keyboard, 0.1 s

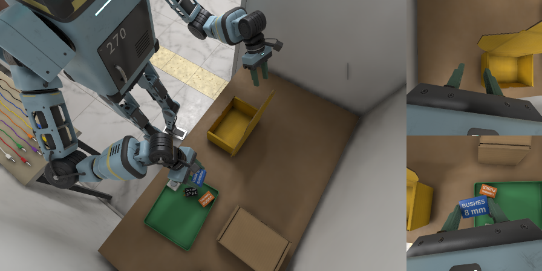R -48 761 162, 46 86 -21, -31 -6 -95, 59. L 202 707 535, 28 87 -42, -73 -9 -67, 45. Base. Camera 876, -3 92 39, 100 4 0

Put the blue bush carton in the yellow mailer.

R> d13 w17 e3 l1 x2
